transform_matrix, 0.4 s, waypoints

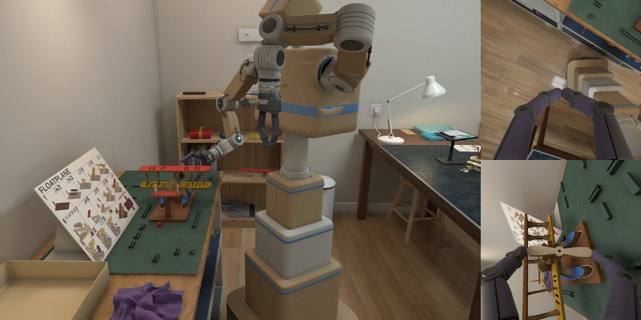R 361 -336 101, 94 21 -29, -27 -10 -96, 95, tips 0 -58 147, 0 53 147. L 347 321 387, 0 0 -100, 0 -100 0, 0, tips 0 9 145, 0 -5 146. Base. Camera 891 1156 667, -45 -84 -31, -88 48 -1
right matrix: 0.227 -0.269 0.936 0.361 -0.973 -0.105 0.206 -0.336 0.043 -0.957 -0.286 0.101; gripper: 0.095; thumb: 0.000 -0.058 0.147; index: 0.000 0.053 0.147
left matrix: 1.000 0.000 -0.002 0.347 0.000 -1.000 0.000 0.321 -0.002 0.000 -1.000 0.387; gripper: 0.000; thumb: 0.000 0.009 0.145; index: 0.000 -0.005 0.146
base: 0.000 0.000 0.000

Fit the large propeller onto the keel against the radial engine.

right matrix: 0.105 -0.029 0.994 0.382 -0.994 -0.006 0.105 -0.332 0.003 -1.000 -0.029 0.104; gripper: 0.080; thumb: 0.000 -0.045 0.147; index: 0.000 0.034 0.147
left matrix: 1.000 0.000 -0.003 0.347 0.000 -1.000 0.000 0.321 -0.003 0.000 -1.000 0.387; thumb: 0.000 0.006 0.144; index: 0.000 -0.001 0.144
